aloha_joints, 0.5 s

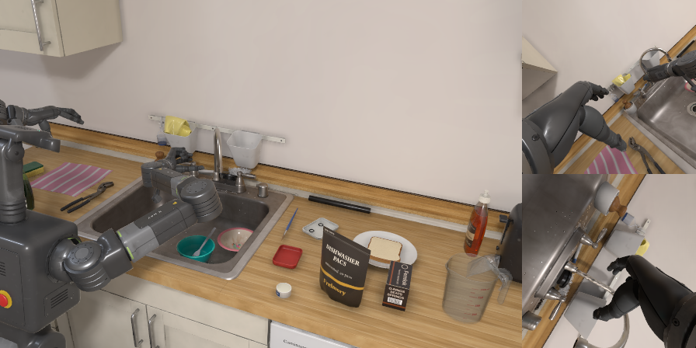R joints 118 34 -107 102 17 -64 11, 687 -158 147, 79 -59 -14, 60 80 0, 85, tips 15 -4 124, 24 97 125, 6 97 125, -10 40 66, -22 39 60. L joints 112 59 -45 124 80 -80 43, 441 176 290, 50 -23 -84, -76 35 -55, 96, tips 15 12 123, 21 -106 124, 4 -106 125, -13 -107 122, -28 -104 102. Torso joints 183. Base. Camera -639 -949 865, 83 33 -45, 38 -92 2
[1.955, 1.022, -0.784, 2.156, 1.390, -1.402, 0.750, 1.00, 0.015, 0.012, 0.123, 0.021, -0.106, 0.124, 0.004, -0.106, 0.125, -0.013, -0.107, 0.122, -0.028, -0.104, 0.102, 2.064, 0.597, -1.859, 1.786, 0.296, -1.113, 0.197, 0.89, 0.015, -0.004, 0.124, 0.024, 0.097, 0.125, 0.006, 0.097, 0.125, -0.010, 0.040, 0.066, -0.022, 0.039, 0.060, 0.183, 0.000, 0.000, 0.000]

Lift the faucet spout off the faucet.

[1.957, 1.022, -0.783, 2.156, 1.392, -1.403, 0.751, 1.00, 0.015, 0.012, 0.123, 0.021, -0.106, 0.124, 0.004, -0.106, 0.125, -0.013, -0.107, 0.122, -0.028, -0.104, 0.102, 2.050, 0.495, -1.850, 1.443, 0.470, -0.927, 0.108, 0.89, 0.015, -0.004, 0.124, 0.024, 0.097, 0.125, 0.006, 0.097, 0.125, -0.010, 0.040, 0.066, -0.021, 0.039, 0.060, 0.183, 0.000, 0.000, 0.000]
